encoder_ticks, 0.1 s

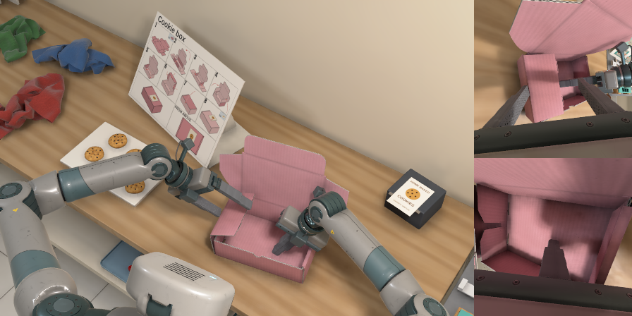R joints 57 23 -66 88 -106 75 -123, 631 0 15, 1 46 -89, -2 -89 -46, 0. L joints 67 49 -74 104 90 -51 50, 643 133 126, 24 -63 -73, -5 -76 64, 107. Torso joints 768. Base. Camera -402 -285 1581, 62 24 -75, 34 -94 -2
2699,2314,1302,3050,845,2898,644,0,2810,2609,1205,3234,3067,1468,2616,107,768,0,0,2048

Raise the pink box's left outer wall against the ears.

2692,2309,1293,3039,836,2896,642,0,2758,2632,1212,3243,3066,1532,2597,79,766,0,0,2048
